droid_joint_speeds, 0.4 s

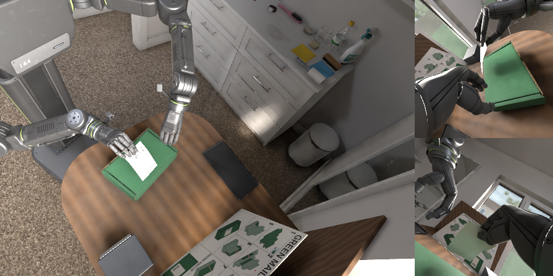R joints 8 14 -39 118 121 44 -116, 535 -48 175, 88 6 -47, 47 2 88, 0, tips 12 36 103, 16 43 106, 3 45 105, -10 42 101, -23 41 91. L joints 95 37 -107 86 114 -42 -32, 567 82 142, 1 -1 -100, -33 94 -1, 35, tips 12 -16 105, 17 -63 106, 3 -63 106, -10 -64 102, -23 -66 92. Torso joints 734. Base. Camera 787 -272 888, -11 51 -86, 81 55 22

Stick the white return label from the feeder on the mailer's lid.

[-0.09, -0.05, -0.06, -0.17, -0.39, 0.05, 0.44, 1.00, 0.000, 0.000, 0.000, 0.000, 0.000, 0.000, 0.000, 0.000, 0.000, 0.000, 0.000, 0.000, 0.000, 0.000, 0.000, -0.02, -0.09, 0.01, -0.05, -0.01, 0.00, -0.01, 0.57, 0.000, 0.000, 0.000, 0.000, 0.000, 0.000, 0.000, 0.000, 0.000, 0.000, 0.000, 0.000, 0.000, 0.000, 0.000, -0.002, 0.000, 0.000, 0.000]
